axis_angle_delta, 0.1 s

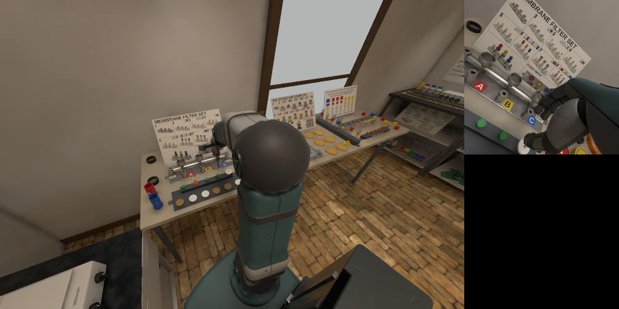R 505 -174 205, 0 0 -100, 92 -39 0, 34, tips 15 23 125, 24 71 125, 6 71 125. Base. Head -38 41. Camera 7 121 709, 60 -47 -65, -62 -79 0

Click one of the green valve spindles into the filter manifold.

position: 0.1 0.3 -0.1; rotation: 0.40 -0.88 0.27 0.3; gripper: 3.4; thumb: 0.0 0.0 0.0; index: 0.0 0.0 0.0; middle: 0.0 0.0 0.0
base: 0.0 0.0 0.0
